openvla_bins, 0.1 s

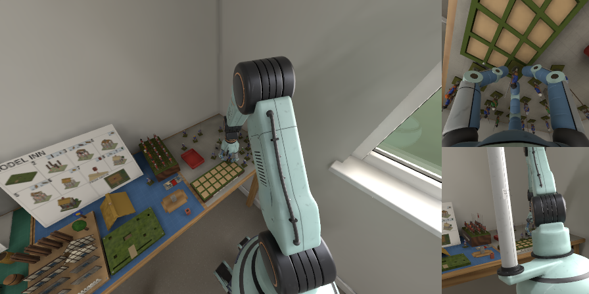R 47 63 841, -1 66 75, -68 -55 48, 27, tips 0 -22 146, 19 11 146, -18 10 146. Base. Head -41 46. Camera 698, 0 -70 -72

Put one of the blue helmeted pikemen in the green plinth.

128 128 128 128 128 128 58 128 128 128 128 128 128 128 128 128 128 128 128 128 128
